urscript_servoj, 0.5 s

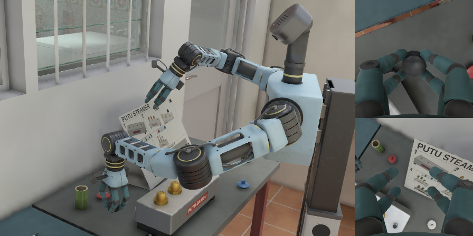R joints 97 38 -79 110 -109 85 -31, 534 -77 347, 55 13 -82, 22 -98 0, 46, tips 19 -31 131, 19 31 131, -19 31 131, -19 -31 131. L joints 64 38 -71 74 -111 86 -4, 556 242 80, 1 0 -100, 80 -60 1, 18, tips 19 17 130, 19 -18 131, -19 -18 130, -19 17 131. Torso joints 737. Base. Camera 119 1395 826, 20 -92 -33, -97 -23 7
servoj([1.6936, 0.6625, -1.3778, 1.9285, -1.9084, 1.4809, -0.5325]) # right
rq_move(149) # right
set_thumb([0.019, -0.031, 0.131]) # right
set_index([0.019, 0.031, 0.131]) # right
set_middle([-0.019, 0.031, 0.131]) # right
set_ring([-0.019, -0.031, 0.131]) # right
servoj([1.1094, 0.6624, -1.2311, 1.2855, -1.9339, 1.5015, -0.0652]) # left
rq_move(213) # left
set_thumb([0.019, 0.017, 0.130]) # left
set_index([0.019, -0.018, 0.131]) # left
set_middle([-0.019, -0.018, 0.130]) # left
set_ring([-0.019, 0.017, 0.131]) # left
set_torso([0.737])
set_base([0.000, 0.000, 0.0000])

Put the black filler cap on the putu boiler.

rq_move(150) # right
servoj([1.2025, 0.6975, -1.1586, 1.5873, -1.8593, 1.7355, 0.3982]) # left
rq_move(248) # left
set_thumb([0.019, 0.006, 0.125]) # left
set_index([0.019, 0.004, 0.121]) # left
set_middle([-0.019, 0.000, 0.122]) # left
set_ring([-0.019, -0.003, 0.122]) # left
set_base([0.000, 0.000, 0.0003])
